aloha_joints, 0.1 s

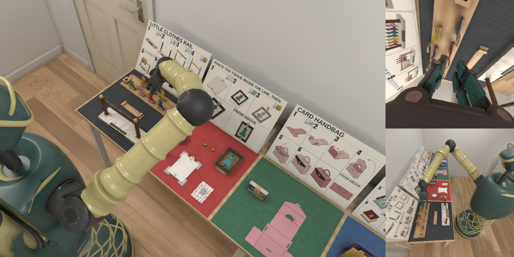R joints 132 26 40 103 -35 -39 136, 754 -27 137, 6 42 -91, -99 16 0, 25. Torso joints 529. Base. Camera -83 -691 1310, 51 26 -82, 50 -86 4
[2.301, 0.453, 0.694, 1.799, -0.604, -0.686, 2.370, 0.22, 0.529, 0.000, 0.000, 0.000]

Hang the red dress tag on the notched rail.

[2.278, 0.441, 0.672, 1.805, -0.608, -0.642, 2.368, 0.22, 0.529, 0.000, 0.000, 0.000]
